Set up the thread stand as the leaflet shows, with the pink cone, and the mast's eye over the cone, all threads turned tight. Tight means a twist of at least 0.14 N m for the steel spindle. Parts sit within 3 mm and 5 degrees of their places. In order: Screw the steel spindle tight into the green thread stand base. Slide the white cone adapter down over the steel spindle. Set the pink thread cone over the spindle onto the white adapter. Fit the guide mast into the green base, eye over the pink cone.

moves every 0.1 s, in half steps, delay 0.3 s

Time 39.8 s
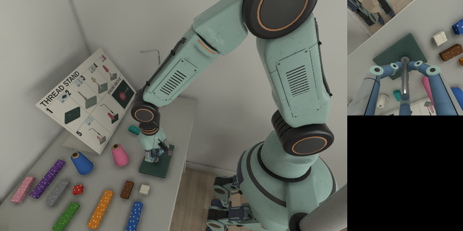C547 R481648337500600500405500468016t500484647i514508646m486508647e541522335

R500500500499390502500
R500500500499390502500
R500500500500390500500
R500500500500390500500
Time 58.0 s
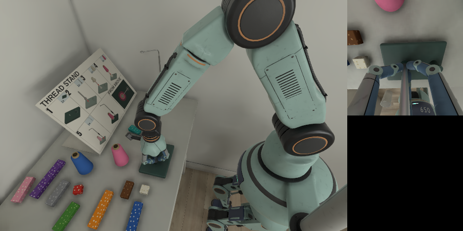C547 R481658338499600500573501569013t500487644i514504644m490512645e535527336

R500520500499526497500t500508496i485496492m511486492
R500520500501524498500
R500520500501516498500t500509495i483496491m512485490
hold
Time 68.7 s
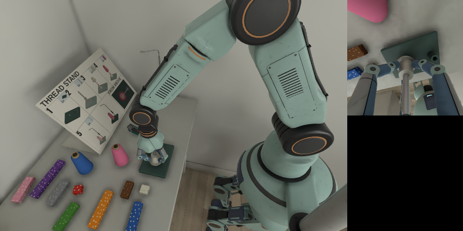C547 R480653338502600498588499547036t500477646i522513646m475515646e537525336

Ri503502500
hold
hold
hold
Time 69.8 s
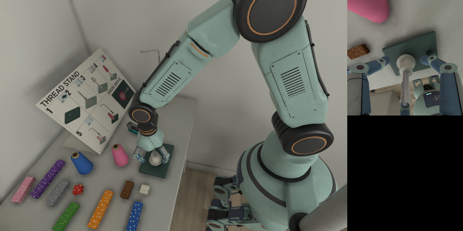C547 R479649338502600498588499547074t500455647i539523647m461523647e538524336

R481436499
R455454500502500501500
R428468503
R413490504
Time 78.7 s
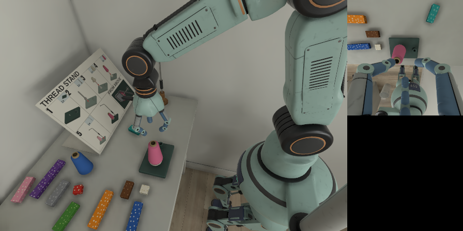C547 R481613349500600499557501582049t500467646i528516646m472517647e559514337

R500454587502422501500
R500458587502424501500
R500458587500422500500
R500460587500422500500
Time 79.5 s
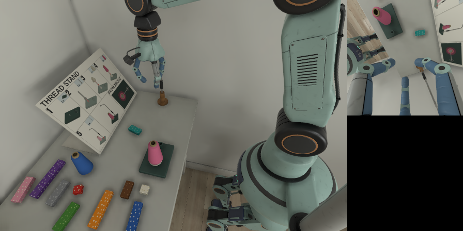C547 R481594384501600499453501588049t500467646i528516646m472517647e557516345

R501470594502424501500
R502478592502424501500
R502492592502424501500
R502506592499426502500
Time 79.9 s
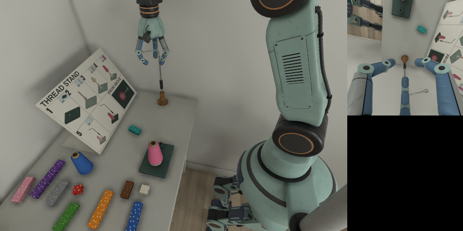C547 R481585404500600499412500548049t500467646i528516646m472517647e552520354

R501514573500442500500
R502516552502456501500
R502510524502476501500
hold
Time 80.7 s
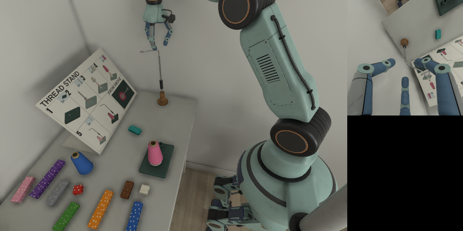C547 R483585432500600500404500473049t500467646i528516646m472517647e544532371

R505584498t500504500i496498500
R503592499t500504500i496498500m504498500
R500588500t500504500i496498500m504498500
R500578500t500504500i496498500m504498500
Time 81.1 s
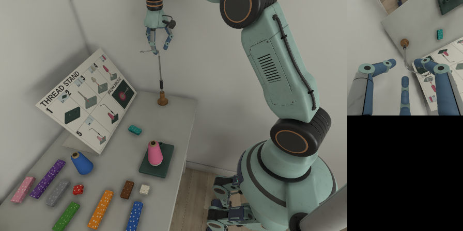C547 R483591432500600500404500473044t500470646i526515647m474515647e544531370

R500552500t500504500i496498500m504498500
R500530500t500504500i496498500m504498500
R500512500t500504500i496498500m504498500
Rt500504500i496497500m504497500
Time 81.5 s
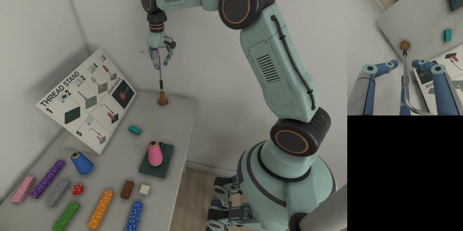C547 R483610432500600500404500473034t500475646i522513647m478513647e543532370

Rt500504500i496497500m504497500
Rt500504500i496497500m504497500
Rt500504500i496498500m505498500
Rt500504500i495498500m505498500
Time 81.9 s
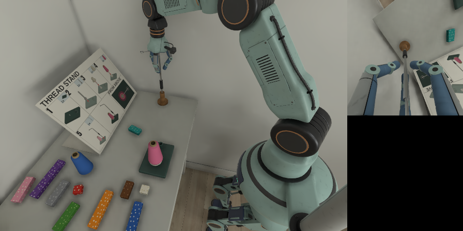C547 R483613432500600500404500473025t500479646i517510647m483510647e543533371

Rt500504500i495498500m505498500
Rt500504500i495497500m505497500
Rt500504500i495497500m505497500
Rt500504500i500499499m505497499
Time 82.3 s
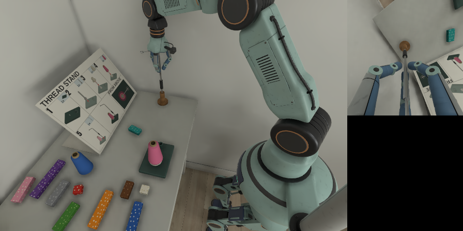C547 R483613432500600500404500473012t500485646i512507647m488507647e543533371

Rt500504500i500500499m505497499
Rt500502499i494496497m504498498
Rt500505496i489493494m507496495
Rt500508495i485491492m510494493
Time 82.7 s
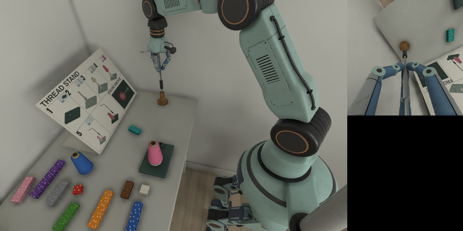C547 R483613432500600500404500473005t500489647i511507647m493504647e543533371

R500500500i487492492
R500474500
R500442500t500506497i490493494m508496495
R500416500t500505498i491494495m506497496
R501408496500498500500t500505497m507496496
R502422473500486500500t500506497i489493494m508496495
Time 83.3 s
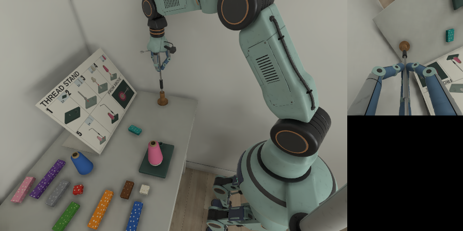C547 R483612432500600500404500473003t500489646i509506647m494504646e543532371

R503440446500474500500t500508496i488493493m509495494
R503460422500466500500i488493493m510495494
R504480408501464498500
R504496401499464497500
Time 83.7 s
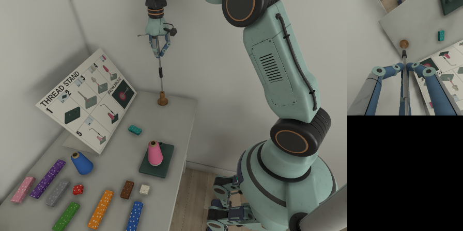C547 R483594429500600500405500469003t500489646i509505647m493503646e545529368

R502504403498464499500
R501510404498464499500
R502514403498462499500
R503518405497464501500
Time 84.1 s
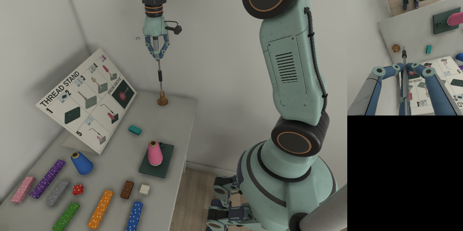C547 R484588410500600500416500445003t500489646i509505647m494503646e552521355

R503520405497464501500
R503524405498464499500
R502526407498464499500
R500530406498462499500i489492493m509496495
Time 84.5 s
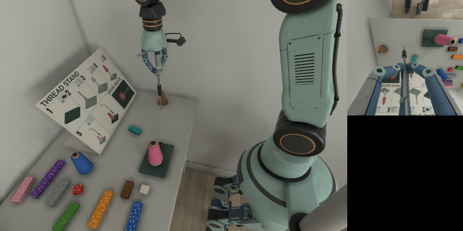C547 R484592389500600500435500424003t500489646i509505647m494503646e558515345

R501528411497464501500
R502524426497470501500
R504518444498478499500
R500510470498488499500
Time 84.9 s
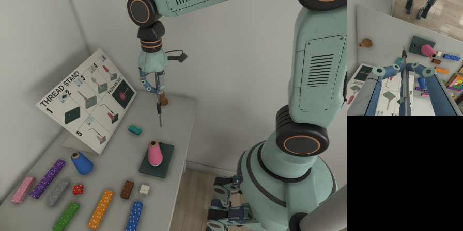C547 R485598368501600500459500409003t500489646i509505647m494503646e563513339

R499504491
R500500500
hold
hold
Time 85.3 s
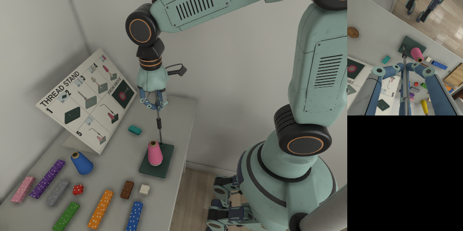C547 R485602355501600499475500403003t500489646i509505647m494503646e565512337

R498502499
R496506499498502499500
R496508499
R498508499
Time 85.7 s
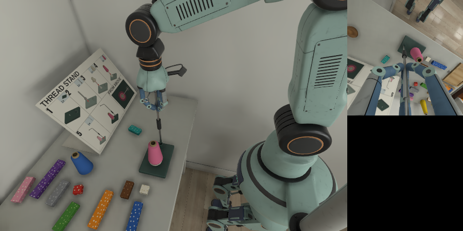C547 R485602355501600499475499403003t500489646i509505647m494503646e564512337

R500508500
R500510500
R500512500
R500512500
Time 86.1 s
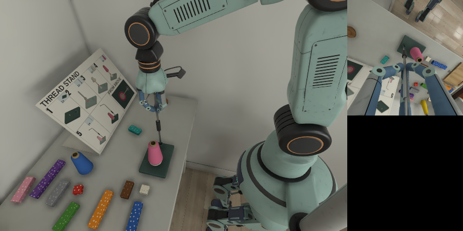C547 R484604355501600498474498403003t500489646i509505647m494503646e563512337

hold
hold
hold
R501508498
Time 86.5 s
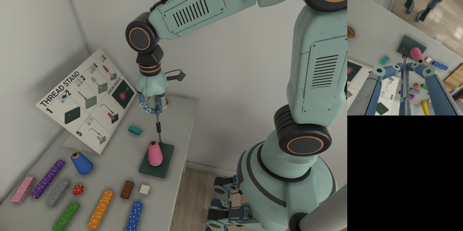C547 R484607355501600498474498403003t500489646i509505647m494503646e563513338

R501518498497500501500
R501520498
R500518500t500509495i489491492m509497495
hold
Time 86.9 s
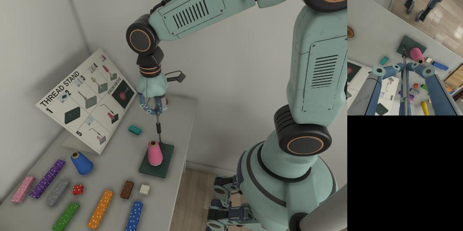C547 R484609355501600497474497403003t500489646i509505647m494503646e562513338

hold
hold
R500502500t500507497i491494495m506497497
Rt500502499i497498498m502499499
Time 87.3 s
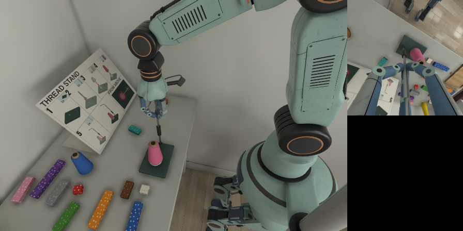C547 R484611355501600497474497403003t500489646i509505647m494504646e561513338

Rt500499500i501500500m499501500
Rt500497500i503501500m497502500
Rt500495500i504502500m496503500
Rt500482500i515509499m483510500
Rt500480500i518511499m480511500
Rt500485500i514509499
Rt500494500i508505500
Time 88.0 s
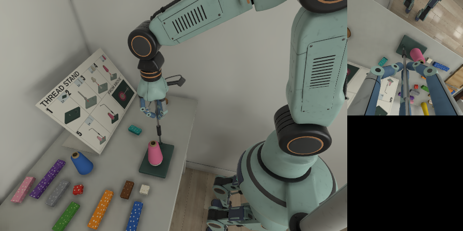C547 R484611355501600497474497403011t500485646i513506647m491506646e561513338

hold
hold
hold
hold
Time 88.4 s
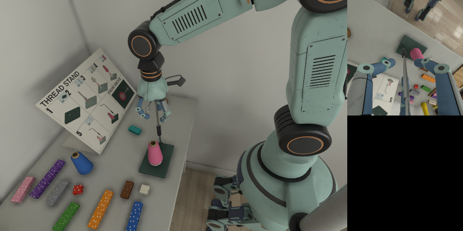C547 R484611355500600497474497403049t500467646i528516646m473516646e561513338

hold
R500500500
hold
R500496500
R500476500
R500452500
R500432500
R498420499
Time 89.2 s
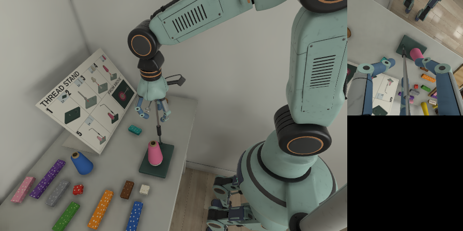C547 R484610355501600497474497403050t500467647i529516646m472516646e561513338

R498416499
R503420499
R516428497
R531440492503500499500
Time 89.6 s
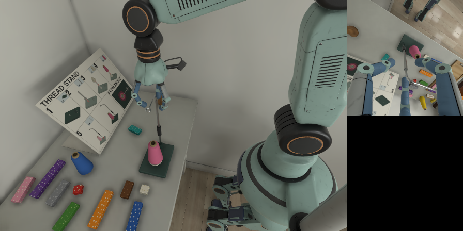C547 R484594355500600497474497403050t500467647i529516646m472516646e566512337

R547446489504500500500
R554450486
R550458486502500501500
R538466490
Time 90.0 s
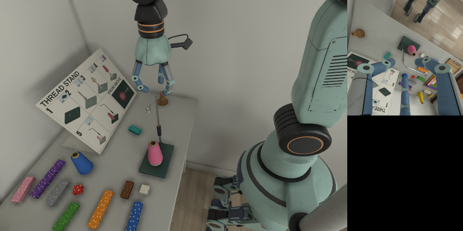C547 R489579354500600498474498403050t500467647i529516646m472516646e572510335

R521482495
hold
hold
hold
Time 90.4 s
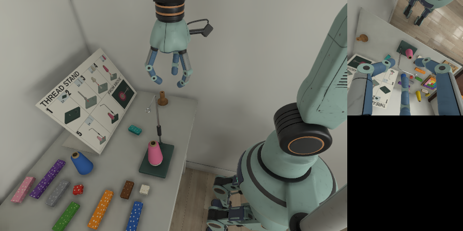C547 R499570351499600500474500403050t500467647i529516646m472516646e584508333

hold
hold
hold
hold
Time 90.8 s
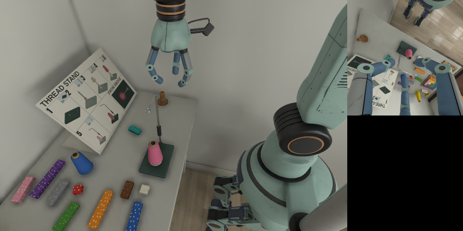C547 R499571351500600500474500403050t500467647i529516646m472516646e584508333

hold
hold
hold
hold
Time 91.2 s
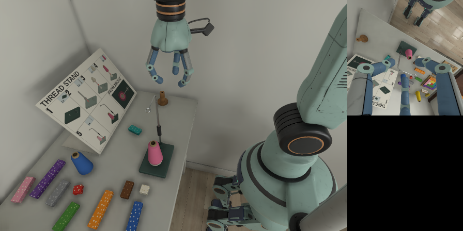C547 R499571351500600500474500403050t500467647i529516646m472516646e584508333

hold
hold
hold
hold
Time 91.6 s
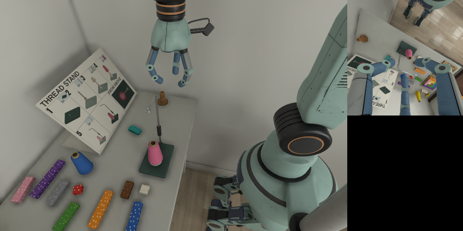C547 R499571351500600500474500403050t500467647i529516646m472516646e584508333

done
